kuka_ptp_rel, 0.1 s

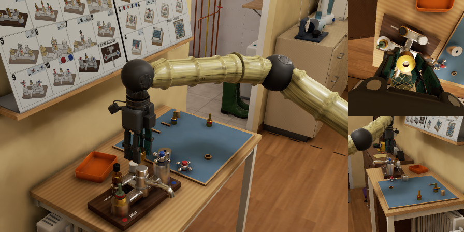R joints 114 25 79 72 110 96 -115, 876 -93 178, 1 0 -100, -32 -95 0, 39. Torso joints 462. Base. Camera 576 797 781, 19 -87 -46, -97 -23 3

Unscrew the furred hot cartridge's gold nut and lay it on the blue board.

PTP_REL {A1 0.77, A2 2.10, A3 -0.88, A4 1.56, A5 0.40, A6 -0.14, A7 6.91}
GRIP(27.7)
SET_base({forward 0.1, left 0.0, turn_left 0.05})
